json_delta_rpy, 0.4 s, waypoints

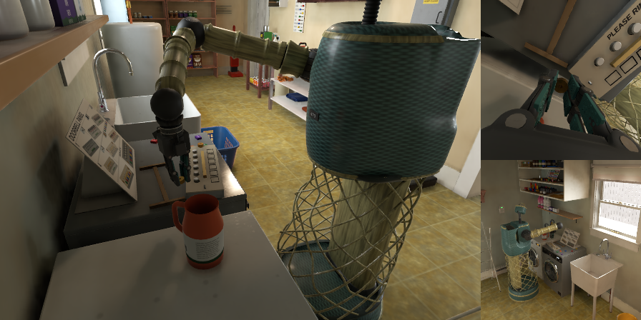R 675 42 113, -5 -1 -100, -95 -31 5, 22. Base. Camera 718 813 573, -26 -84 -47, -96 29 1

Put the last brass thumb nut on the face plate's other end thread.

{"arm": {"position": {"x": -28.7, "y": -7.0, "z": -0.1}, "rotation": {"roll": 4.6, "pitch": -1.3, "yaw": 35.5}, "grip": 0.00}, "base": {"forward": 0.2, "left": 0.0, "turn_left": 0.1}}
